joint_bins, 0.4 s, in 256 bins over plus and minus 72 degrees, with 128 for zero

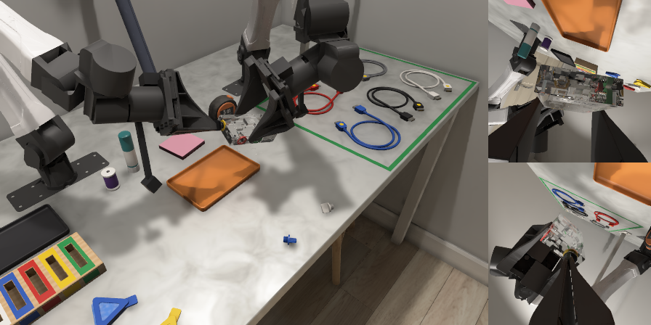R joints 20 -28 150 -5 39 -60, 320 -90 149, 27 92 -28, -79 5 -61, 3. L joints 30 29 79 61 25 -63, 349 -27 132, -39 -82 -42, 92 -31 -24, 60. Camera 738 -427 513, -54 54 -64, 72 69 -2

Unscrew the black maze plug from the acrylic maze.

130 123 135 124 129 91 99 128 128 128 128 130 129 168
